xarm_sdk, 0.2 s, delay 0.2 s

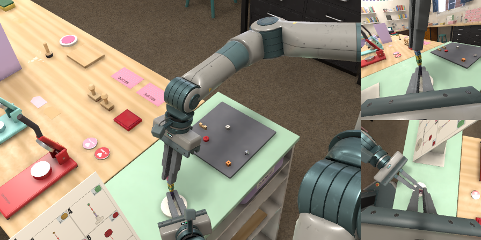R 503 236 955, 1 32 -95, 100 -1 0, 12. L 498 240 867, 81 -48 -34, -51 -86 -1, 9. Base. Camera -4 624 1833, 52 -46 -72, -73 -68 -8
right.set_servo_cartesian([503.0, 236.5, 954.7, 179.8, -18.4, 89.5])
right.set_gripper_position(83)
left.set_servo_cartesian([497.5, 240.0, 867.0, -178.0, -70.0, -32.6])
left.set_gripper_position(59)
base.move(0.0, 0.0, 0.0)

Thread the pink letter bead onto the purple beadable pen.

right.set_servo_cartesian([502.4, 236.3, 953.6, 179.8, -18.3, 89.5])
right.set_gripper_position(229)
left.set_servo_cartesian([497.6, 240.3, 865.8, -177.9, -69.7, -32.6])
left.set_gripper_position(2)
base.move(-0.2, 0.2, 0.0)
